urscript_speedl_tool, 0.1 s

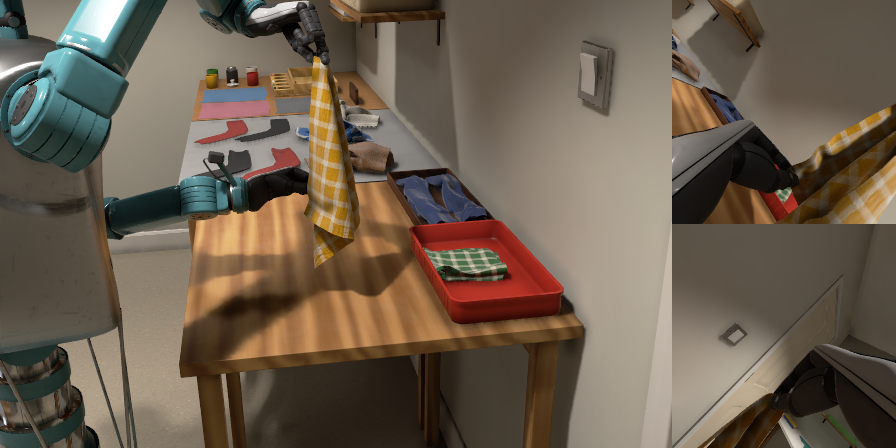R -31 192 1203, 49 73 -47, 55 -68 -48, 0, tips 15 41 125, 16 52 126, 6 45 63. L -40 425 1259, 85 0 -52, -52 2 -85, 0, tips 15 -39 126, 16 -53 126, 7 -45 63. Base. Camera 603, -1 37 93, 100 3 0

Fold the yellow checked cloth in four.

speedl(in_tool([0.000, 0.000, 0.000, 0.12, 0.25, -0.38]), a=5) # right
rq_move(255) # right
set_thumb([0.000, 0.000, 0.000]) # right
set_index([0.000, 0.000, 0.000]) # right
set_middle([0.000, 0.000, 0.000]) # right
speedl(in_tool([0.020, 0.003, -0.059, -0.05, -0.34, 0.10]), a=5) # left
rq_move(254) # left
set_thumb([0.000, 0.000, 0.000]) # left
set_index([0.000, 0.000, 0.000]) # left
set_middle([0.000, 0.000, 0.000]) # left
set_base([0.000, 0.000, 0.00])
